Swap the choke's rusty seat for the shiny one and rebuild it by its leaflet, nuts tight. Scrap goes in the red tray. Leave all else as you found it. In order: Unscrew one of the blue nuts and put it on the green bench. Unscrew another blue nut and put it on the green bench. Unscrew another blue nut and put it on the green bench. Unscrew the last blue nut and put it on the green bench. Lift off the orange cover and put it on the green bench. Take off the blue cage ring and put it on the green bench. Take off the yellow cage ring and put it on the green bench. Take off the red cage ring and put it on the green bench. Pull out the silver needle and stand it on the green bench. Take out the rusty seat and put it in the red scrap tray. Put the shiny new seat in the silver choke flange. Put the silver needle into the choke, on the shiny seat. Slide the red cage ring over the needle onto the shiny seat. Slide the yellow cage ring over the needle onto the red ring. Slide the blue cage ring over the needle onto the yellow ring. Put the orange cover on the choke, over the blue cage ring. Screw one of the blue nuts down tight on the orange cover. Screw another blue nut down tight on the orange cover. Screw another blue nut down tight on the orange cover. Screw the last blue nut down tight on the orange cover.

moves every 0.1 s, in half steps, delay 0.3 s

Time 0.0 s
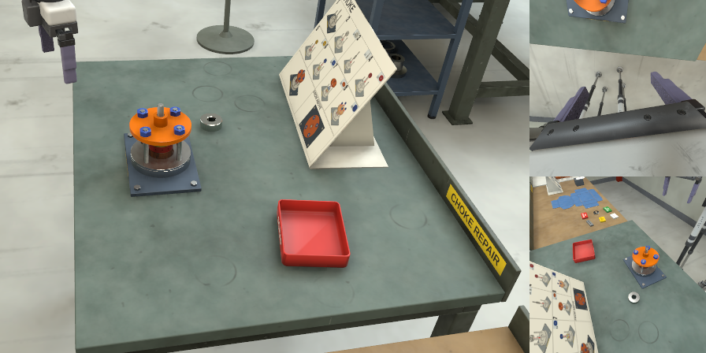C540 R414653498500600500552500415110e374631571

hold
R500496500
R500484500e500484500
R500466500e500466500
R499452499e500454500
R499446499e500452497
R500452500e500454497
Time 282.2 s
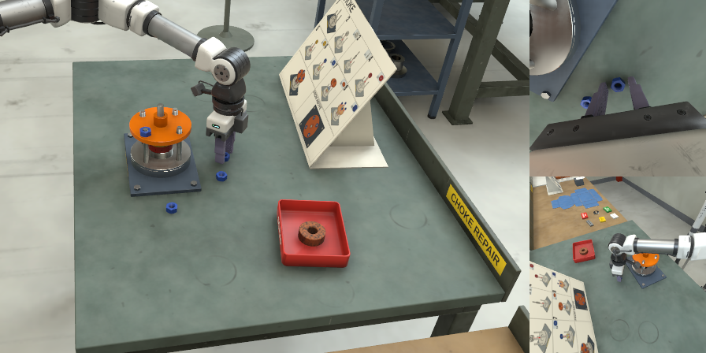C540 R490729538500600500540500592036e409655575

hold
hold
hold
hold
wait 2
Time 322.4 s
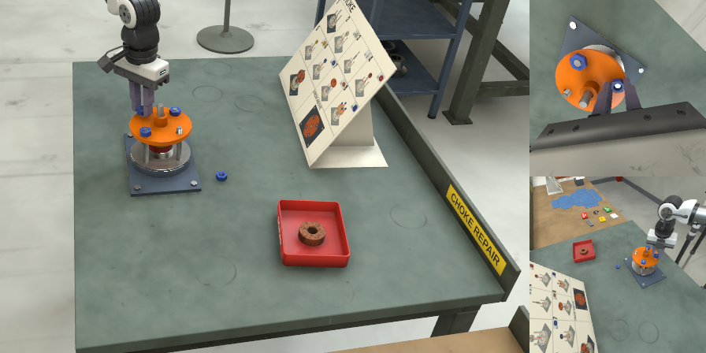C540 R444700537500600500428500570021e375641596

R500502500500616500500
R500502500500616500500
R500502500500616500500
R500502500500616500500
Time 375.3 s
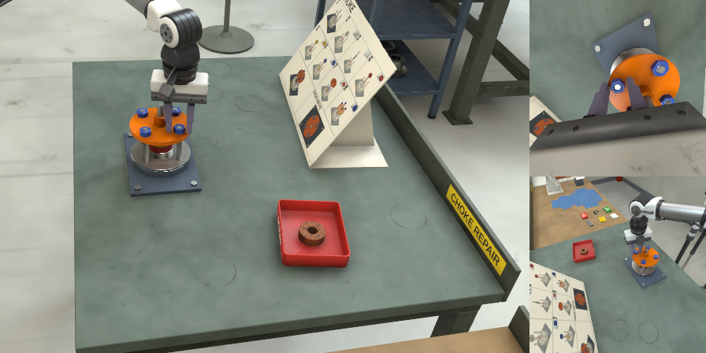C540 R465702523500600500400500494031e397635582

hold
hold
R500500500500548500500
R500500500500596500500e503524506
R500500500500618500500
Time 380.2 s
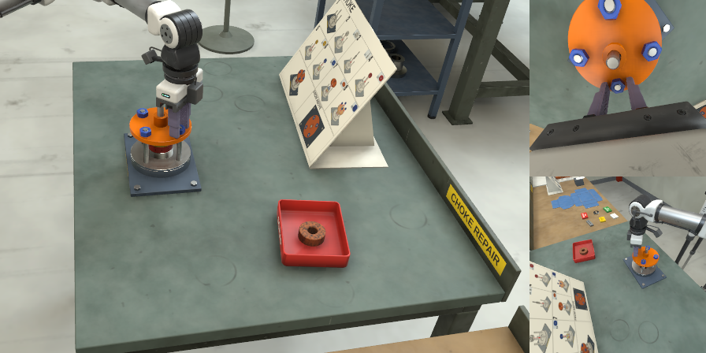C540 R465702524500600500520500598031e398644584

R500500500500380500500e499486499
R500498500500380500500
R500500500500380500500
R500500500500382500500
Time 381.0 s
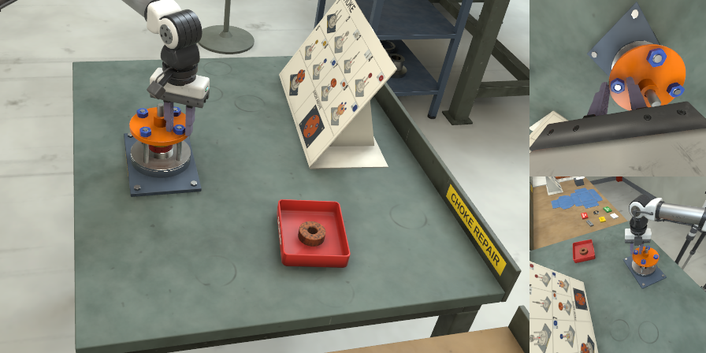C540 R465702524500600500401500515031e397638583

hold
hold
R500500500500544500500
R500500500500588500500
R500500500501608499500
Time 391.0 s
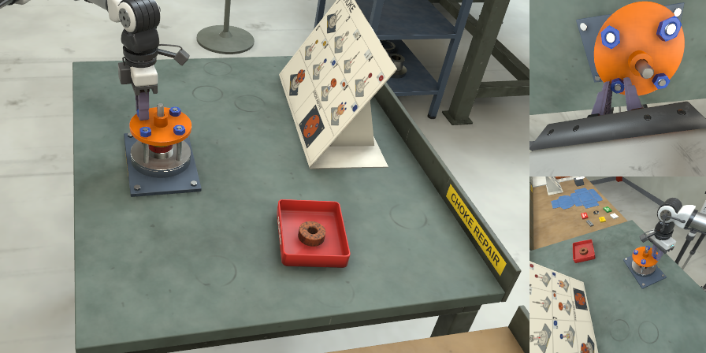C540 R444702537500600500530500405023e377653597

R500500500500502500510
hold
hold
hold
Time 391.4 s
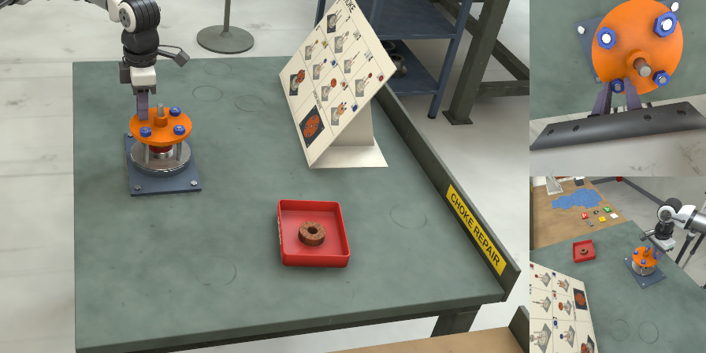C540 R444702537500600500525500403023e377653597

hold
hold
R500480500
R500454500500498500500
R499426499500488500500
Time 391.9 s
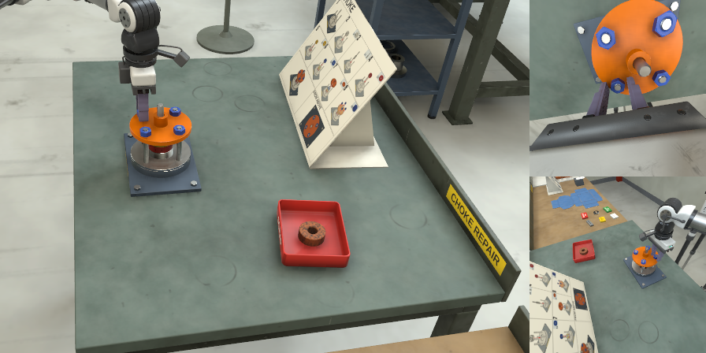C540 R444702537500600500524500403033e377653597

R496410498500474500537e495438494
R487398498500462500500e489426491
R478398496500454500500e482430492
R462410491499444501500e471434495
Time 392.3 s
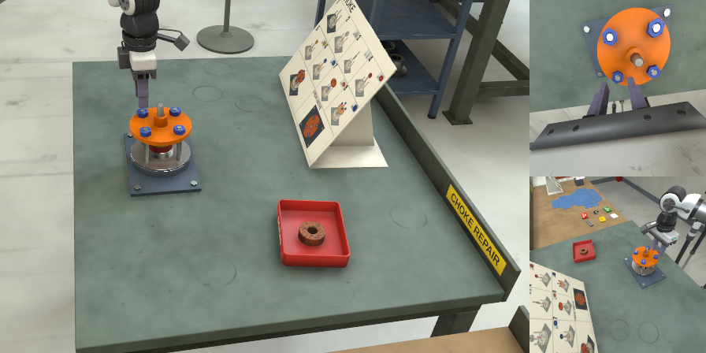C540 R444691537500600500530500405033e377648597

R448428488499436501500e461440496
R440458488500438500500e450452499
R442486488500448500500
R459508491499462501500
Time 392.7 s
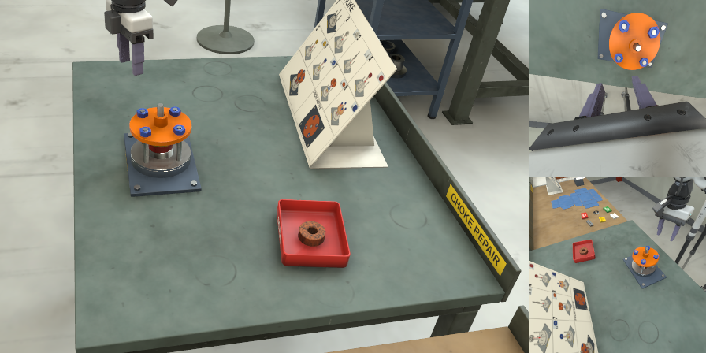C540 R436669535500600500567500426064e370630595

R478518493499478501500
R492514497499490501500
hold
hold
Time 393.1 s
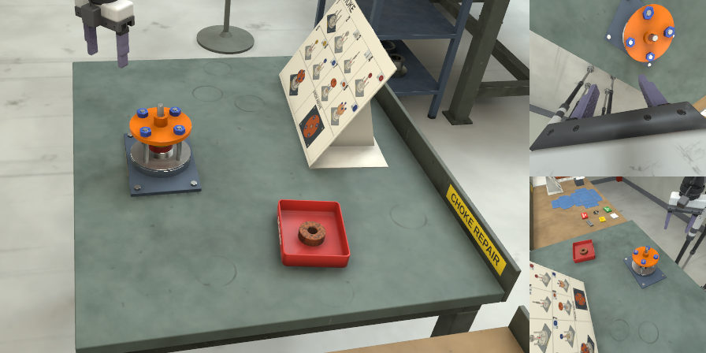C540 R428669533501600500585499448070e363626596

hold
hold
hold
hold
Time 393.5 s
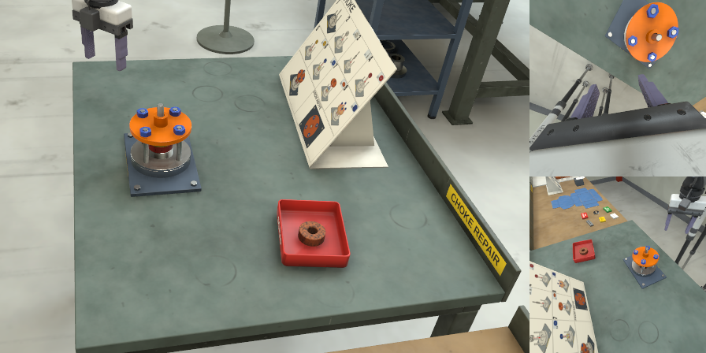C540 R427670533500600499586500450070e363626596

hold
hold
hold
hold
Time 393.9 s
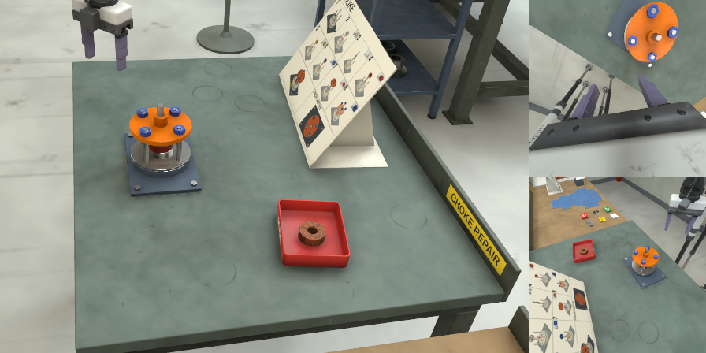C540 R427670533500600499586500449070e363626596

hold
hold
hold
hold
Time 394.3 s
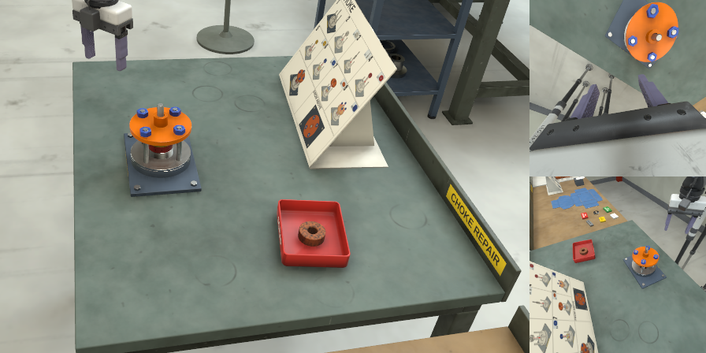C540 R427670533500600499586500449070e363626596

done
